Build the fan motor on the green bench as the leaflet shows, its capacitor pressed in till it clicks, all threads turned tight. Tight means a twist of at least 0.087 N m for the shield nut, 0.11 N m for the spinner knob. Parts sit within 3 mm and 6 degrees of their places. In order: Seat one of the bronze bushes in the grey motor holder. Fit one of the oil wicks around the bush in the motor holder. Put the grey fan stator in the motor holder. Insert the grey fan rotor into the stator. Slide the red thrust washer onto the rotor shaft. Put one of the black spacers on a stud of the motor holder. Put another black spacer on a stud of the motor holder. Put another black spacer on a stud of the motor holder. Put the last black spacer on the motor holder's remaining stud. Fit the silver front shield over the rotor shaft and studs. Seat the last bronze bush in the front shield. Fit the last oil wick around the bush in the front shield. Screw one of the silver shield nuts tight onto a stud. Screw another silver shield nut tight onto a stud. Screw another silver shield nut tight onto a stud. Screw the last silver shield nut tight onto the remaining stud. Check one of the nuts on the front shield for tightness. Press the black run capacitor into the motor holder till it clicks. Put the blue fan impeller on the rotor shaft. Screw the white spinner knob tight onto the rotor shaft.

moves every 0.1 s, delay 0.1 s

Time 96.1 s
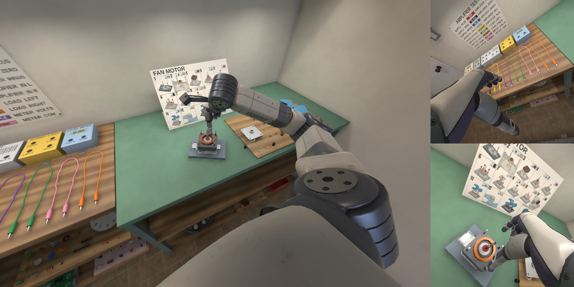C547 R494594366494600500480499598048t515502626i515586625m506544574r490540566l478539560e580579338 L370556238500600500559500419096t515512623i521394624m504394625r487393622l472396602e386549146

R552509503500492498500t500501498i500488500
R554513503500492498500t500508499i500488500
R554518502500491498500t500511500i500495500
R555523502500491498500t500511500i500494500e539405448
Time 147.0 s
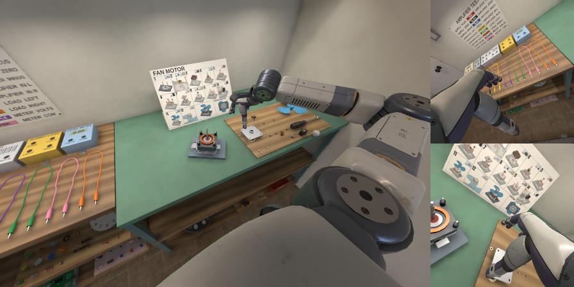C547 R528599382500600502460498592096t515490623i524604625m506605625r490541566l479539559e610552318 L370556238500600500559500419096t515512623i521394624m504394625r487393622l472396602e385550147

R548531516499497500500e515503477
R534533511e509503486 Le500499500
R520530507
R509524503500500499500
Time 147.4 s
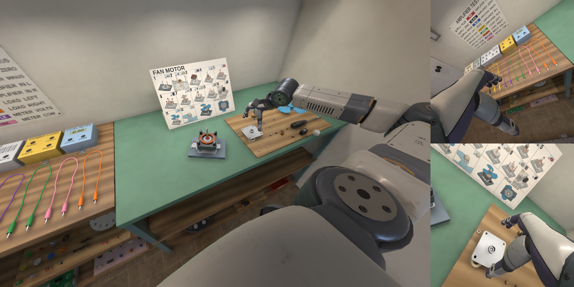C547 R545609387500600500457500590096t515489623i524604625m506605625r490541566l479539559e616552309 L370555238500600500559500419096t515512623i521394624m504394625r487393622l472396602e385550147

R504519501
R501511501
R500506500
R499503500
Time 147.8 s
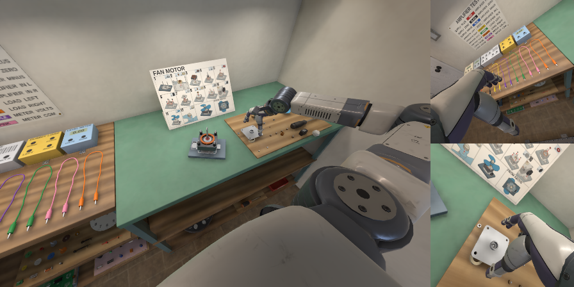C547 R547616388501600500457500590096t515489623i524604625m506605625r490541566l479539559e616552309 L370556238500600500559500419096t515512623i521394624m504394625r487393622l472396602e385549147

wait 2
R500500500
hold
R500501500500499500500
R500505500
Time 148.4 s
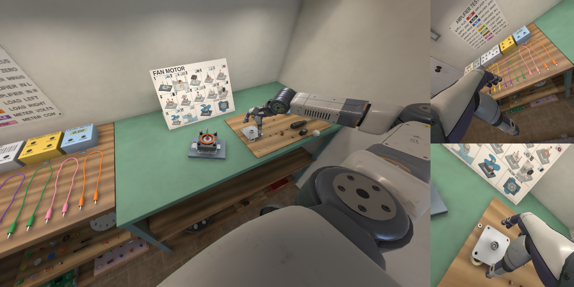C547 R547616388501600500457500590096t515489623i524604625m506605625r490541566l479539559e616552309 L370556238500600500559500419096t515512623i521394624m504394625r487393622l472396602e385549147

R499510500500499501500
R499514500500499501500
R499515500
R500514500
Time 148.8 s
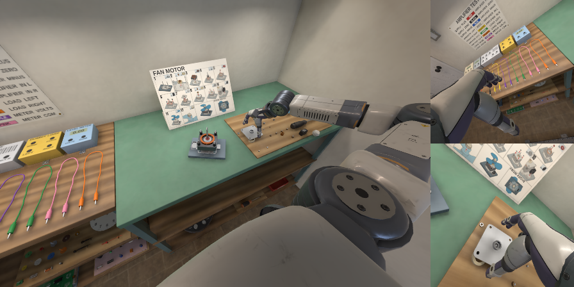C547 R546619388500600500456500590096t515489623i524604625m506605625r490541566l479539559e615552310 L370556238500600500559500419096t515512623i521394624m504394625r487393622l472396602e385549147

R500511500
R500506500
R500503500
hold
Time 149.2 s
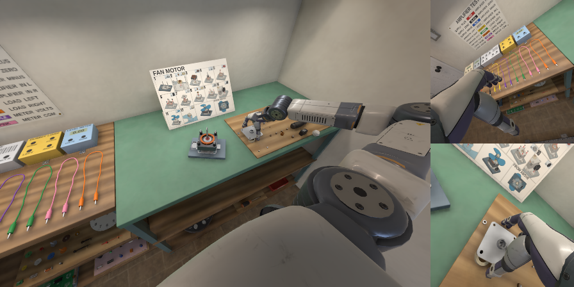C547 R546624388500600500456500590096t515489623i524604625m506605625r490541566l479539559e615552311 L370556238500600500559500419096t515512623i521394624m504394625r487393622l472396602e385549147

hold
Rt500503501i500498501m500498500
Rt500509501i500494501m500495500
Ri500494501m500495500
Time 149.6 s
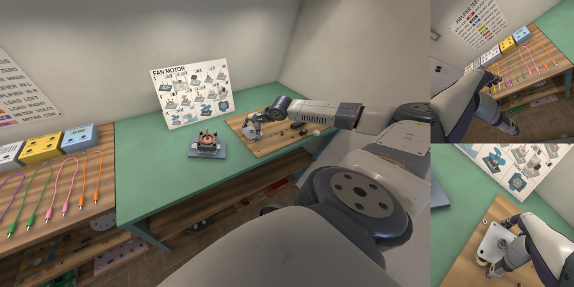C547 R546624388500600500456500590096t515491624i524604625m506604625r490541566l479539559e615552311 L370556238500600500559500419096t515512623i521394624m504394625r487393622l472396602e385549147

Ri500498500m500495500
Rt501500500i500506498m500495500
Ri500507498m500495500
Rm500495500
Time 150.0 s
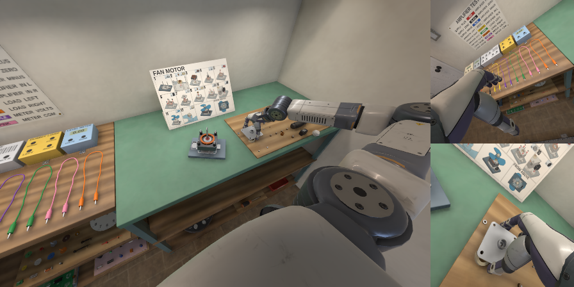C547 R546624388500600500456500590086t515496624i524598627m506597625r490541566l479539559e615552311 L370556238500600500559500419096t515512623i521394624m504394625r487393622l472396602e385549147

Rt500501500m500495500
Rt499505500i500502499m500499500
Rt500511501i500498500m500496500r500500498l500500498
Rt500516502i500496501m500494500r500500497
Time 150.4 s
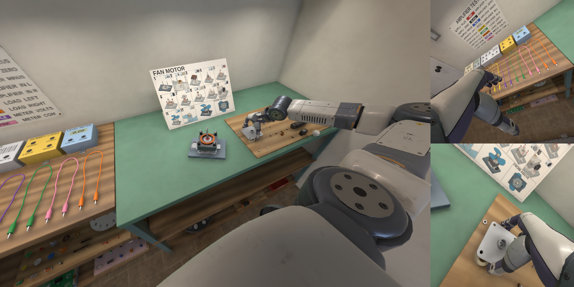C547 R546624388500600500456500590086t515497624i524600626m506595625r490541566l479539559e615552311 L370556238500600500559500419096t515512623i521394624m504394625r487393622l472396602e385549147

Ri500497501m500491500l501500497
Rt500515501i500497501m500490500r500500497
Rr500500497l501500498
Rl500500498
Rr500500497l500500498
hold
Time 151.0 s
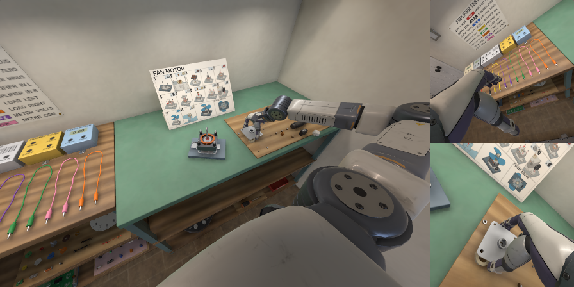C547 R546624388500600500456500590082t516500625i524598627m506596625r491540561l479540555e615552311 L370556238500600500559500419096t515512623i521394624m504394625r487393622l472396602e385549147

R500499500m500489500r499500497l500501498
R500497500
R500493500
R500488500500499500500r500501498l500501498
R499481500500498500500
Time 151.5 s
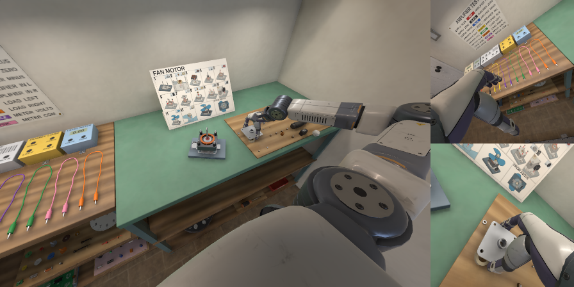C547 R546623388500600500456500590082t516500625i524598627m506595625r490540558l479541553e615552311 L370556238500600500559500419096t515512623i521394624m504394625r487393622l472396602e385549147

R497472499500496500500
R489462495500491500500
R478453490500486500500r500502499
R464452484500480500500
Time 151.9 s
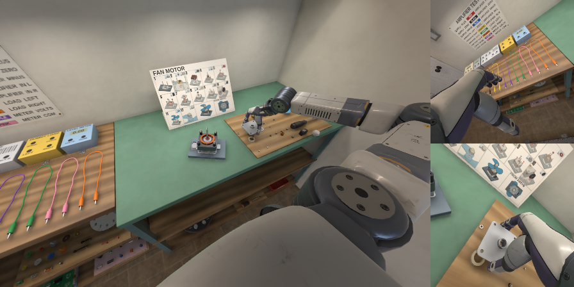C547 R545614388500600500451500587082t516500625i524598627m506595625r490541557l478541551e616552309 L370556238500600500559500419096t515512623i521394624m504394625r487393622l472396602e385549147

R453458480500475500500
R445466476500472500500
R443473475499471500500
R442479474499470500500
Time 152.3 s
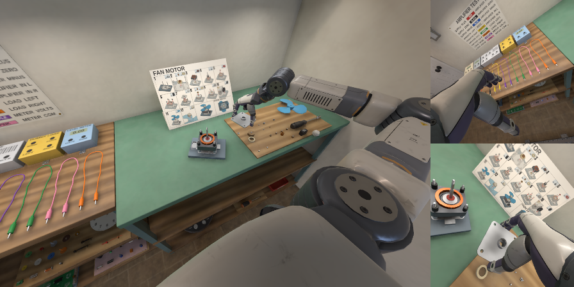C547 R529597381500600501427499569082t516500625i524598627m506595625r490543556l478541551e613552314 L370556238500600500559500419096t515512623i521394624m504394625r487393622l472396602e385549147

R441482474500469500500
R442486475500470500500e468493534 Le501500500
R444489476500471500500
R453495480499476501500
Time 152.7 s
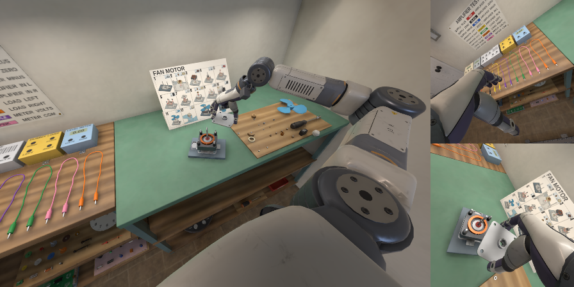C547 R507590371501600501406500535082t516500625i524598627m506595625r490543556l478541551e602551327 L370556238500600500559500419096t515512623i521394624m504394625r487393622l472396602e385549147

R464503483499481501500
R478509490499488501500
R489511495500494500500
R496510498500498500500
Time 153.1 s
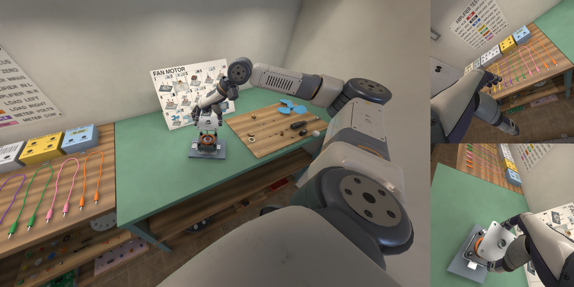C547 R492591364500600500400500509082t516500625i524598627m506595625r490543556l478541551e593551335 L370556238500600500559500419096t515512623i521394624m504394625r487393622l472396602e385550147

R499507499
hold
hold
hold
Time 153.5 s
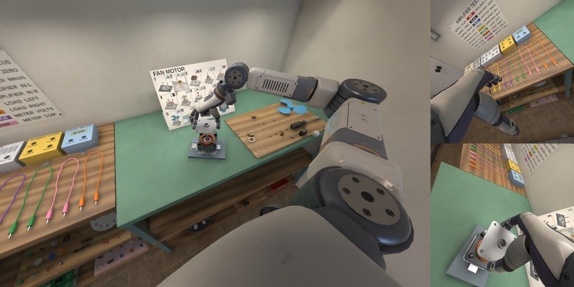C547 R491594364500600500400500507082t516500625i524598627m506595625r490543556l478541551e592551336 L370556238500600500559500419096t515512623i521394624m504394625r487393622l472396602e385550147

R501502501500499500500
R502504501
R501505501500499500500
R501504501
R500503500
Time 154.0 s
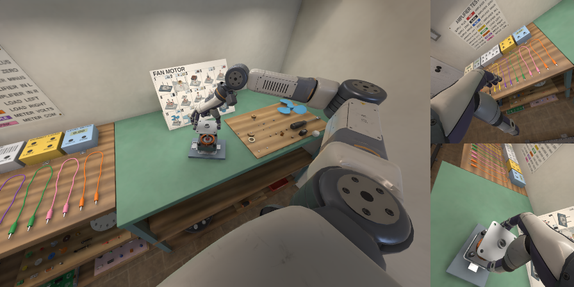C547 R492595364500600500400500506082t516500625i524598627m506595625r490543556l478541551e592552336 L370556238500600500559500419096t515512623i521394624m504394625r487393622l472396602e385550147

R500503500
R499508500
R499514500
R500518500
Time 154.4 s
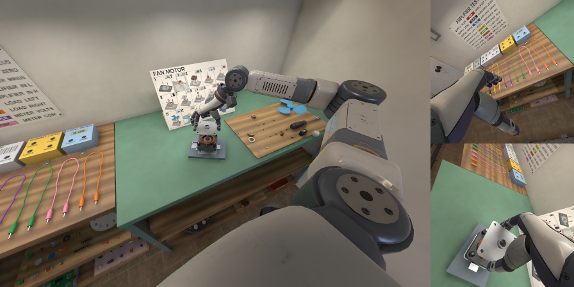C547 R491597364500600500400500506082t516500625i524598627m506595625r490543556l478541551e592552336 L370556238500600500559500419096t515512623i521394624m504394625r487393622l472396602e385550147

R500517500
R500512500
R500508500
R500508500
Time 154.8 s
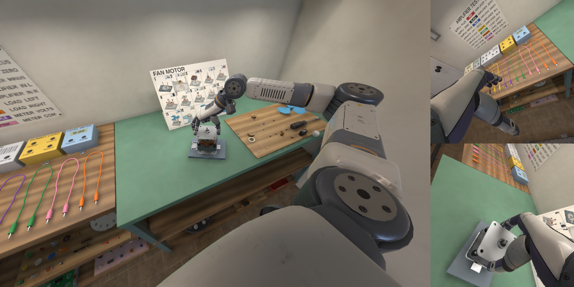C547 R491603364500600500400500506082t516500625i524598627m506595625r490543556l478541551e592553336 L370556238500600500559500419096t515512623i521394624m504394625r487393622l472396602e385550147

R500512500
R500511500
R500507500
R500504500
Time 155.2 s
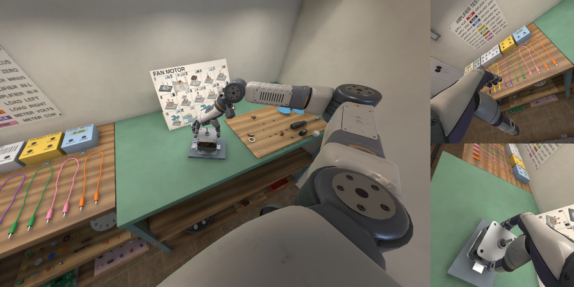C547 R491607364500600500400500506082t516500625i524598627m506595625r490543556l478541551e592554336 L370556238500600500559500419096t515512623i521394624m504394625r487393622l472396602e385550147

R500505500
R500506500e500498501
R500506500
R500504500
